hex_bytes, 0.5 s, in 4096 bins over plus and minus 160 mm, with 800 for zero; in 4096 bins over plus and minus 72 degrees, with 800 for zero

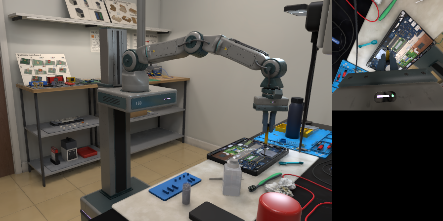R 386 273 908, 1 100 -1, -100 1 7, 10. Base. Camera 409, 1 23 97, 100 -2 0

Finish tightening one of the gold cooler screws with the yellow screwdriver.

8057F280B80380469FFFF800800800
